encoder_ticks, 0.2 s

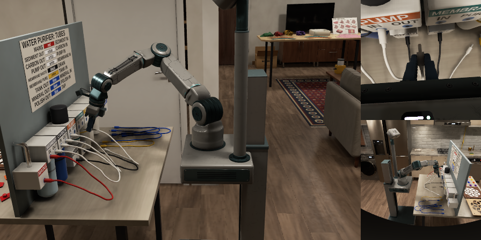R joints 48 53 86 111 -76 65 64, 588 63 199, 35 -1 -93, -1 -100 1, 12. Torso joints 555. Base. Camera 23 1564 768, 10 -94 -33, -100 -9 -4
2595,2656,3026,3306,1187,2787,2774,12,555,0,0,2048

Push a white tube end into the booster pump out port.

2554,2659,3007,3277,1185,2789,2780,0,555,0,0,2048
